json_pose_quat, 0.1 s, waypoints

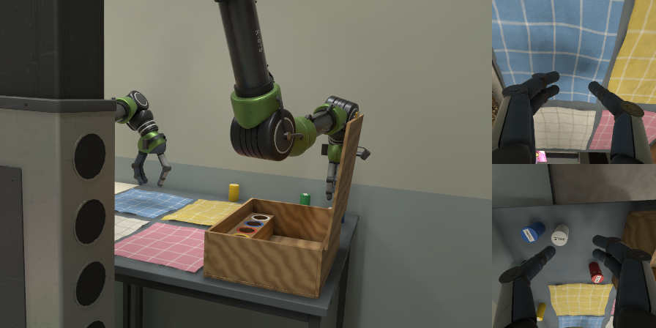R 635 -338 913, 0 0 -100, -100 -9 0, 56, tips 0 -37 145, 12 36 146, -12 36 146. L 574 219 888, 0 0 -100, -1 -100 0, 44, tips 0 31 146, 12 -30 147, -12 -30 147. Base. Camera -590 -529 1200, 92 35 -18, 36 -93 5
{"right": {"position": [0.635, -0.338, 0.913], "rotation": [0.000, 0.737, -0.676, 0.000], "gripper": 0.056, "thumb": [0.000, -0.037, 0.145], "index": [0.012, 0.036, 0.146], "middle": [-0.012, 0.036, 0.146]}, "left": {"position": [0.574, 0.219, 0.888], "rotation": [0.001, -1.000, 0.003, 0.001], "gripper": 0.044, "thumb": [0.000, 0.031, 0.146], "index": [0.012, -0.030, 0.147], "middle": [-0.012, -0.030, 0.147]}, "base": [0.000, 0.000, 0.000]}

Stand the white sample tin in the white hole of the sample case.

{"right": {"position": [0.661, -0.333, 0.903], "rotation": [-0.001, 0.822, -0.570, 0.000]}, "left": {"rotation": [0.001, -1.000, 0.005, -0.001], "gripper": 0.043, "index": [0.012, -0.031, 0.147], "middle": [-0.012, -0.031, 0.147]}}
